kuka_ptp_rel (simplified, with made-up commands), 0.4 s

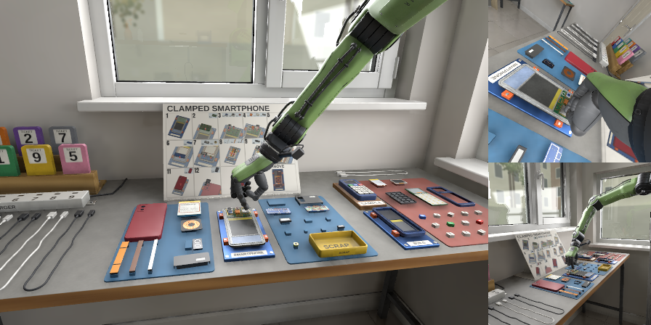R joints -53 73 81 9 73, 261 -551 36, 1 0 -100, 100 -1 1, 0, tips 21 44 81, 18 47 123, 6 44 74, -10 40 67. Torso joints 768. Base. Camera 383 94 375, -16 -93 -32, -99 17 2

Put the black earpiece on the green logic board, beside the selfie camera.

PTP_REL {A1 -0.32, A2 0.43, A3 0.10, A4 0.06, A5 0.36}
SET_index({index_x 0.0, index_y -1.2, index_z 0.6})
SET_torso({t1 34.6})
